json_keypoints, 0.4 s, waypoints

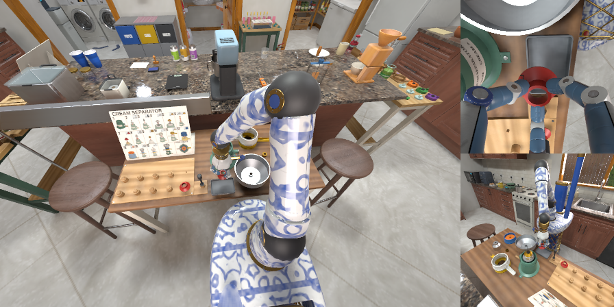R 393 136 118, -1 0 -100, -86 51 1, 26, tips 0 -19 146, 19 10 146, -19 11 146. Base. Head -6 54. Camera 13 143 800, 58 -7 -81, -11 -99 0
{"arm": {"points": [393.8, 136.3, 238.2, 412.5, 124.6, 118.1, 373.3, 147.9, 118.3], "thumb": [0.0, -19.4, 146.2], "index": [18.6, 10.1, 146.0], "middle": [-18.5, 11.2, 146.5]}, "base": [0.0, 0.0, 0.000], "head": [-0.113, 0.943]}

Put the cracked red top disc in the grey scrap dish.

{"arm": {"points": [365.4, 137.5, 179.0, 377.7, 130.1, 58.8, 350.9, 145.2, 59.1], "thumb": [0.0, -5.8, 140.4], "index": [2.7, 1.3, 138.1], "middle": [-1.8, 0.1, 137.5]}, "base": [0.1, 0.0, 0.000]}
